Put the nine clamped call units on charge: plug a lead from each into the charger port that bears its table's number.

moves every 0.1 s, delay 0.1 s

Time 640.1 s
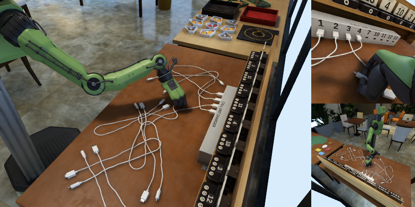C541 R527685460520597510549499413000t518535606i519555608m507545563r489543555e436651452

hold
Rt501509495i502490494
Rt500499500i500499500
Rt500498500i499501500
Rt500497500i499503500
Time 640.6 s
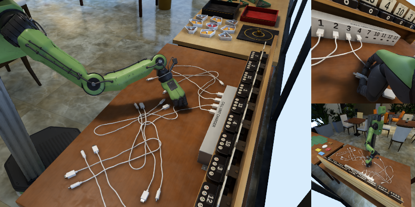C541 R527685460520597510549499413000t518535606i520555608m507545563r489543555e436651452

Rt500496501i499504499
Rt500493500i499510499m500499503r500499503
Rt499495501m500499506r501498506
Rt499498500i499505500m500500506r501498508
Rm500500506
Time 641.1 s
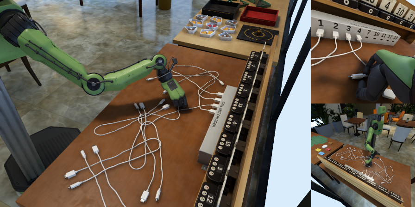C541 R527685460520597510549499413013t518527607i518566607m507544567r490541560e436651452

Rm500500505r500500504
Rr500500503
Rm500500502
hold
hold
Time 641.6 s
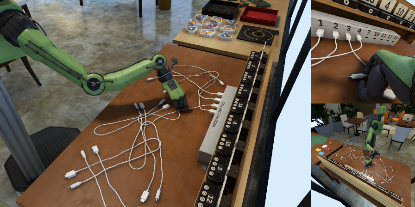C541 R527685460520597510549499413012t517528607i517566608m507544573r490540566e436651452

R500497501
R500492501m500500501
R497485499499500500500
R493479496497501500500
R489477494497502500500
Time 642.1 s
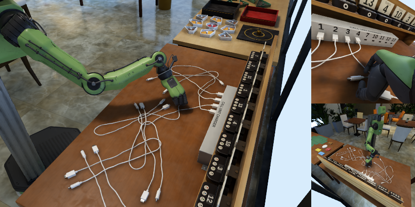C541 R527681460520598509549498413012t517528607i517566608m507544574r490540566e436650452

R488478493496502500500
R491484495
R495493498499501500500
hold
R500500500
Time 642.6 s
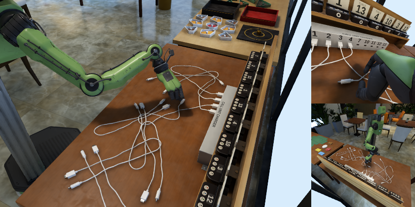C541 R522673457521598504547494412012t517528607i517566608m507544574r490540566e436649448

hold
R500495500t500499500i500502500
R500489500500500499500
R500483500500500498500i500501500
R500481500500500498500t500499500
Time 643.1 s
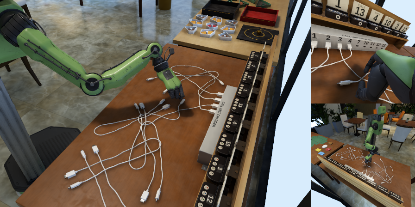C541 R523670457521598504546493412014t517527607i517568608m507544574r490540566e436648448

R500485500500500498500
R500493500
hold
hold
B498500495
